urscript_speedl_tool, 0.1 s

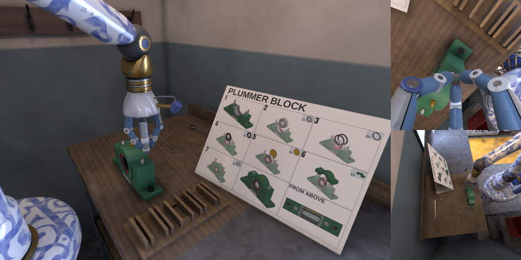R -128 288 507, 1 100 0, -72 0 -69, 13, tips 0 -14 146, 13 7 146, -13 7 146. Base. Camera 1292, 0 43 90, 100 -1 0

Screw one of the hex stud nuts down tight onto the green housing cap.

speedl(in_tool([-0.061, 0.009, 0.036, -0.02, -0.01, -0.10]), a=5)
rq_move(255)
set_thumb([0.000, 0.000, 0.000])
set_index([0.000, 0.000, 0.000])
set_middle([0.000, 0.000, 0.000])
set_base([0.000, 0.000, 0.00])
